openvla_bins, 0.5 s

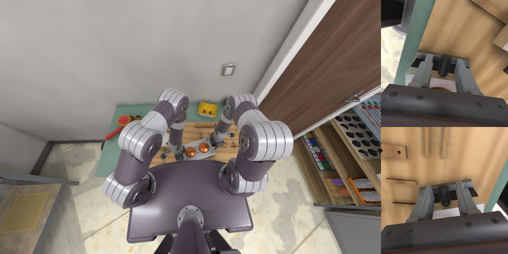R 172 126 893, 1 50 86, 31 82 -48, 42. L -77 195 851, 1 50 87, -31 -82 48, 43. Base. Camera 922, 0 -49 -87

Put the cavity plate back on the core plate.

126 102 82 129 129 130 115 126 102 82 130 128 128 115 128 128 128
